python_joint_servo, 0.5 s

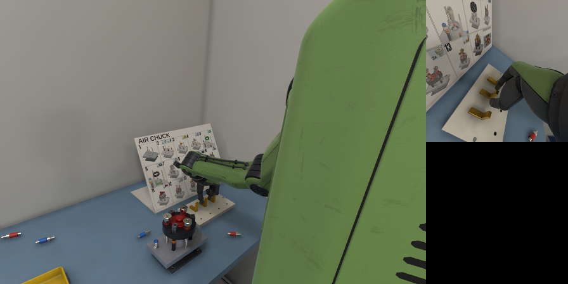R joints 14 38 59 -83 98, 393 -589 51, 0 0 -100, -36 -93 0, 14, tips 15 27 124, 15 67 125, 6 44 74, -10 40 66. Torso joints 881. Base. Camera 123 188 601, 30 -89 -35, -93 -35 9
arm.servo_j([0.243, 0.665, 1.031, -1.444, 1.715])
arm.gripper.move(0.014)
arm.move_thumb(0.015, 0.027, 0.124)
arm.move_index(0.015, 0.067, 0.125)
arm.move_middle(0.006, 0.044, 0.074)
arm.move_ring(-0.010, 0.040, 0.066)
torso.move(0.881)
base.move(0.000, 0.000, 0.000)

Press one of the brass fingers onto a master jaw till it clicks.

arm.gripper.move(0.007)
arm.move_thumb(0.015, 0.031, 0.124)
arm.move_index(0.016, 0.063, 0.125)
